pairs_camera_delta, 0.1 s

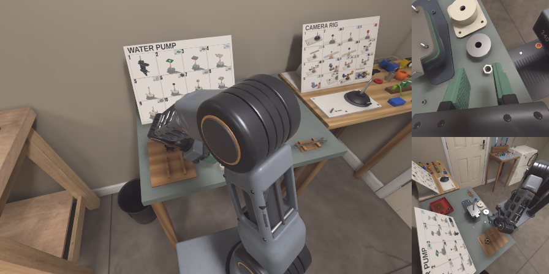R 28 52 637, 77 39 51, 1 79 -61, 36. Base. Head -14 49. Camera 590, 0 -66 -75

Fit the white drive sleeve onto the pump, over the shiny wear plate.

position x=-7 y=+16 z=+0 rotation rx=-1.7 ry=-1.5 rz=-13.8 | base forward=+0 left=+0 turn_left=+0.0
